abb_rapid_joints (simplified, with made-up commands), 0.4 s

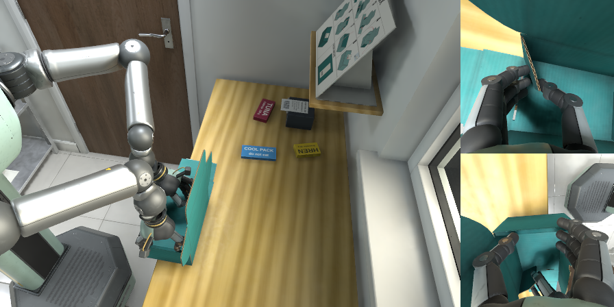R joints 102 0 -115 67 -72 20 -28, 593 7 904, 0 -1 -100, -100 -10 1, 64, tips 0 -42 146, 23 40 147, 0 40 147, -23 40 147. L joints 91 41 -113 111 -57 -40 -104, 598 204 846, 57 6 -82, 20 -98 8, 9, tips 0 8 143, 23 -20 146, 0 -19 146, -23 -23 146. Torso joints 710. Base. Camera 888 -353 1810, -17 63 -76, 96 27 1
T_ROB_R: MoveAbsJ [101.8,-0.3,-114.7,66.9,-72.1,20.4,-27.9], v10, fine, tool0;
T_ROB_R: g_MoveTo 64.0;
T_ROB_R: Set_thumb [0.0,-41.5,145.6];
T_ROB_R: Set_index [23.0,40.5,146.5];
T_ROB_R: Set_middle [0.0,40.1,147.1];
T_ROB_R: Set_ring [-23.0,40.3,146.5];
T_ROB_L: MoveAbsJ [91.1,41.3,-113.0,110.6,-56.5,-40.2,-104.1], v10, fine, tool0;
T_ROB_L: g_MoveTo 8.9;
T_ROB_L: Set_thumb [0.0,7.6,143.3];
T_ROB_L: Set_index [23.0,-19.8,146.4];
T_ROB_L: Set_middle [0.0,-19.0,146.1];
T_ROB_L: Set_ring [-23.0,-23.0,146.2];
Set_torso [709.5];
Set_base [0.0,0.0,0.0];

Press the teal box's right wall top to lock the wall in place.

T_ROB_R: MoveAbsJ [100.7,-0.3,-115.2,66.6,-71.2,19.7,-27.9], v20, fine, tool0;
T_ROB_R: g_MoveTo 67.1;
T_ROB_R: Set_thumb [0.0,-45.6,145.4];
T_ROB_R: Set_index [23.0,40.8,146.5];
T_ROB_R: Set_middle [0.0,39.8,148.0];
T_ROB_R: Set_ring [-23.0,40.6,146.5];
T_ROB_L: MoveAbsJ [91.6,35.5,-112.9,104.6,-56.5,-36.6,-104.4], v100, fine, tool0;
T_ROB_L: g_MoveTo 54.6;
T_ROB_L: Set_thumb [0.0,35.6,144.6];
T_ROB_L: Set_index [23.0,-38.9,145.9];
T_ROB_L: Set_middle [0.0,-35.1,146.1];
T_ROB_L: Set_ring [-23.0,-38.2,146.3];
Set_torso [708.4];
